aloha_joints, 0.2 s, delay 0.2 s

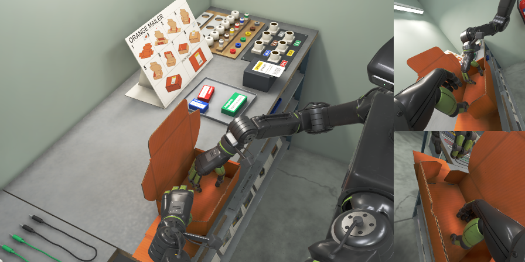R joints 38 27 -52 106 38 -70 15, 462 -34 837, 0 1 -100, 74 67 1, 44, tips 14 17 124, 21 75 125, 4 76 125, -12 77 122, -27 78 109. L joints 66 66 -86 109 -44 25 111, 442 135 929, 17 -45 -87, -31 82 -48, 41, tips 15 -19 124, 21 -74 125, 4 -75 125, -12 -75 122, -28 -77 110. Torso joints 424. Base. Camera 119 696 1797, 34 -66 -67, -89 -46 0
[1.146, 1.145, -1.496, 1.904, -0.768, 0.440, 1.931, 0.42, 0.015, -0.019, 0.124, 0.021, -0.074, 0.125, 0.004, -0.075, 0.125, -0.012, -0.075, 0.122, -0.028, -0.077, 0.110, 0.661, 0.473, -0.915, 1.855, 0.666, -1.222, 0.269, 0.46, 0.014, 0.017, 0.124, 0.021, 0.075, 0.125, 0.004, 0.076, 0.125, -0.012, 0.077, 0.122, -0.027, 0.078, 0.109, 0.424, 0.000, 0.000, 0.000]

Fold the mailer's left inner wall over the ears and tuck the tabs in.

[1.131, 1.135, -1.504, 1.895, -0.780, 0.420, 1.922, 0.42, 0.015, -0.019, 0.124, 0.021, -0.074, 0.125, 0.004, -0.075, 0.125, -0.013, -0.075, 0.122, -0.028, -0.077, 0.110, 0.641, 0.477, -0.922, 1.843, 0.652, -1.196, 0.263, 0.45, 0.015, 0.018, 0.124, 0.021, 0.076, 0.125, 0.005, 0.076, 0.125, -0.012, 0.077, 0.122, -0.027, 0.078, 0.109, 0.424, 0.000, 0.000, 0.000]
